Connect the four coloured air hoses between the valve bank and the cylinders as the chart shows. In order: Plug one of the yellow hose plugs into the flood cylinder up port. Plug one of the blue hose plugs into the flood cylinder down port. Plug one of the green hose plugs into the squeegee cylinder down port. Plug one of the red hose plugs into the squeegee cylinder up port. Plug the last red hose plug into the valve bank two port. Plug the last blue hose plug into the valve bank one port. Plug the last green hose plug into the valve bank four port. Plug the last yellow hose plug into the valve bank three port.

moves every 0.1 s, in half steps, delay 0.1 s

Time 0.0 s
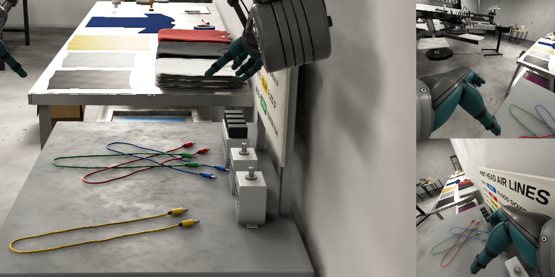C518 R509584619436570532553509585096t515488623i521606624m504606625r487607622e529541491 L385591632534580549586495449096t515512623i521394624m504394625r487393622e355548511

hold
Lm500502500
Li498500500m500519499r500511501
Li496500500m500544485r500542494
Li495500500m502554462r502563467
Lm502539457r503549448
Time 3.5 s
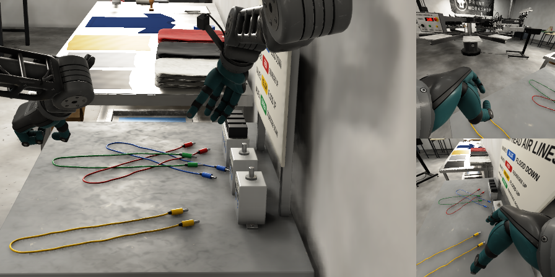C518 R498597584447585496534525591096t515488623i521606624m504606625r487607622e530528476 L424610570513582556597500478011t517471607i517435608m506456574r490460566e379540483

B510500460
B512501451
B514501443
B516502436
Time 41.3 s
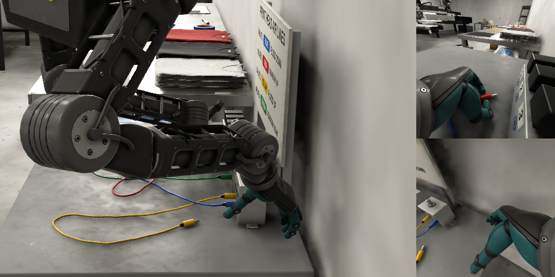C518 R526639551466585541594525525096t515488623i521606624m504606625r487607622e456570463 L497666711542582539569500427010t518471606i518435608m507457574r490460566e419594636

hold
hold
Lt500497500i500504500
Lt500496500i501505500
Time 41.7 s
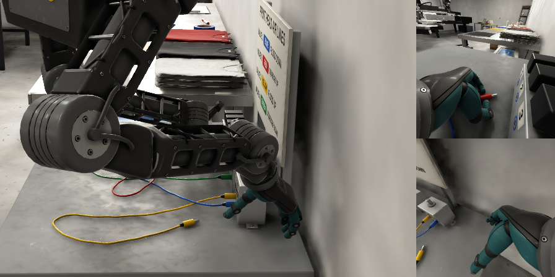C518 R526639551466585541594525525096t515488623i521606624m504606625r487607622e456570463 L497666711542582539569500427009t518470606i518436608m507457574r490460566e419594636

L500502500t500496500i501505500
Lt500497500i501505500
Li500505500
L500500500t500502499i500501499
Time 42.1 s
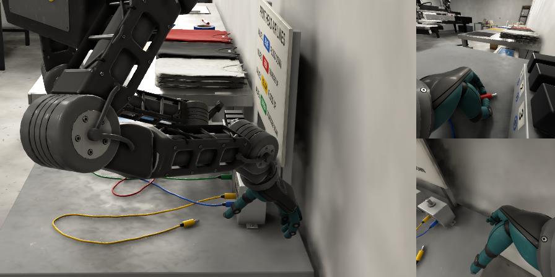C518 R526639551466585541594525525096t515488623i521606624m504606625r487607622e456570463 L497666711542582539569500427002t518466607i519442609m507457574r490460566e419594636

L500498500t500494497i501508496m500500499r500500499
L500494500t501487493i502514492m500500497r500500497
L500480500498504499500t502482491i503516490
L499466494498510499500t502484491i502515490m500500497r500500497
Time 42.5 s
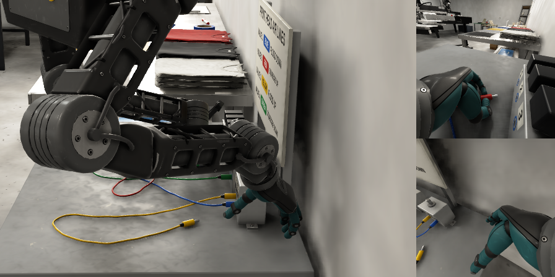C518 R526639551466585541594525525096t515488623i521606624m504606625r487607622e456570463 L498664711543582538568499426001t517466606i521444608m507457571r490460563e418594636

L499462473496518499500t502489494i500512493m500500497r500500497
L502466450494524498500t501492496i501509495m500500497e441498496
L504480426493526496500m500500497r500499497e441498490
L507492410493528496500m500500497e444498483
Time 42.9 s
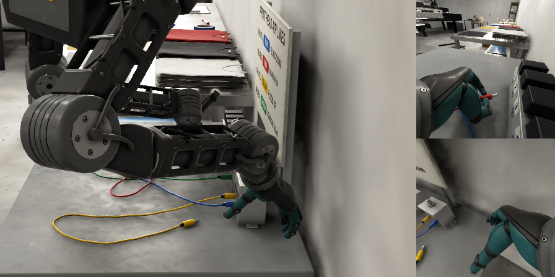C518 R526639551466585541593525525096t515488623i521606624m504606625r487607622e456570463 L498658701549583528556495417001t517466606i519444609m507457568r490460560e407594635

L509500398493530496500t501489494i502511493m500500497r500499497e448498478
L509500398493530496500t501490495i502510494m500500497e453496479
L507500400491530495500t501492496i502509495r500499498e457494483
L509500401491530495500m500499498e462492487
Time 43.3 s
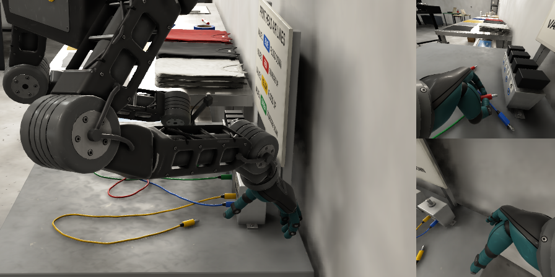C518 R526639551466585541593525525096t515488623i521606624m504606625r487607622e456570463 L500658679555582512536489407001t517466606i520444609m507457564r490458557e397593631

L510500400493530496500r500499499e466492488
L512500401493528496500m500499499r500499499e472494490
L513500412493528496500
L514500429493526496500
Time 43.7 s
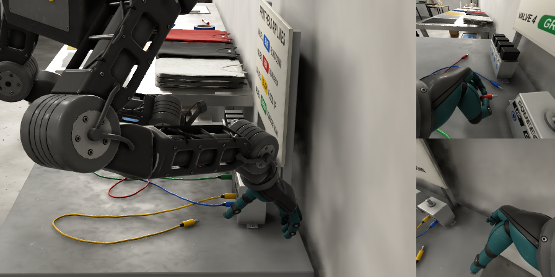C518 R526639551466585541594525525096t515488623i521606624m504606625r487607622e456570463 L503658658558581496516483403001t517466606i519444609m507455563r490457555e391592629

L520502460494520498500
L523502485497514497500
L517500501
L506500502498502499500
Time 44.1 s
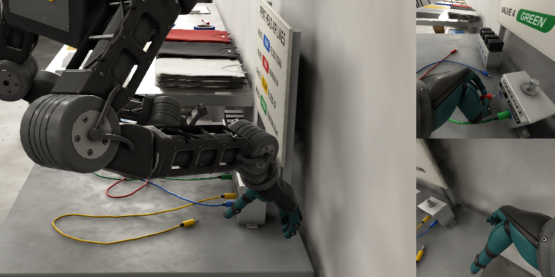C518 R526639551466585541594525525096t515488623i521606624m504606625r487607622e456570463 L507658652558580487505481402001t517466606i519444609m507455563r490457555e392592630

hold
hold
hold
L507500501498492512500
L514500501498486522500
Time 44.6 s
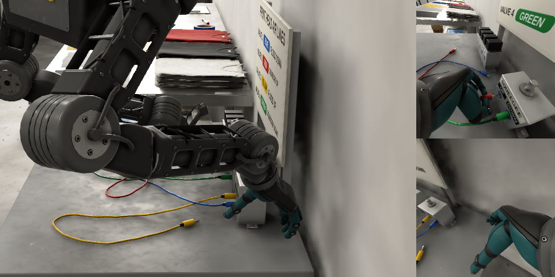C518 R526639551466585541594525525096t515488623i521606624m504606625r487607622e456570463 L507658652558580487506480402001t517466606i519444609m507455563r490457555e394592629

L521500499500488516500t502491495i501510494
L514500499t502492496i501509495
L504500501
hold
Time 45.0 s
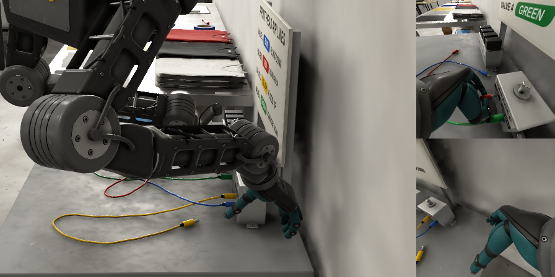C518 R525639551466585541594525525096t515488623i521606624m504606625r487607622e456570463 L509659652551585491514481403001t517466606i519444609m507455563r490457555e399594628

L504500501t501491495i501509494
Lt502489494i502511493
L504500501499500502500t503486492i503514491
L507498501t503482490i501518488
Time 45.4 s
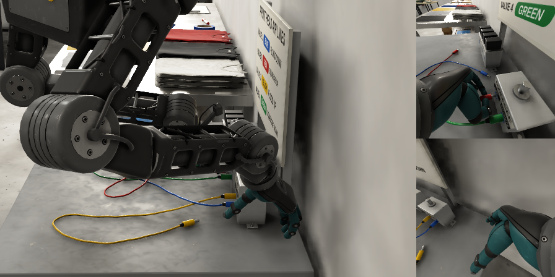C518 R526639551466585541594525525096t515488623i521606624m504606625r487607622e456570463 L509659653551586491514481403001t517466606i521443609m507455563r490457555e399594628

L510498498t504480488i499519485
L512498502i504520485
L515496504502502501500t505479488
L517494504
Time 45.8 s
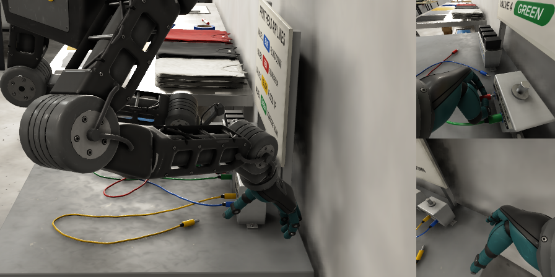C518 R525639551466585541593525525096t515488623i521606624m504606625r487607622e456570463 L510659652550586490514481403001t516465606i519444609m507455563r490457555e401594628

L520494504
L523496503500500500500
L527494502
L534492502e526502506
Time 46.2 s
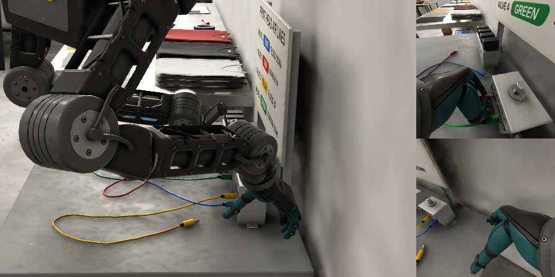C518 R525640551466584541593525525096t515488623i521606624m504606625r487607622e456570463 L512659653549587490514481403001t515465606i518444609m507455563r490457555e403595628

L539490503
L536490504t506480488
hold
hold
